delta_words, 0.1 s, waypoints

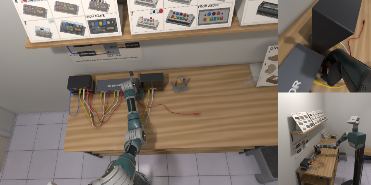R -152 1254 564, -40 90 17, 91 41 -3, 2, tips 16 35 106, 19 58 109, 7 45 62, -10 43 56, -22 42 51. Base. Camera 1276, -9 91 42, 100 10 0

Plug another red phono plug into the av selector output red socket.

R left 1 tipaway 1 open 3t500497501i500502500m500500501r500500500l501498501 B499500500
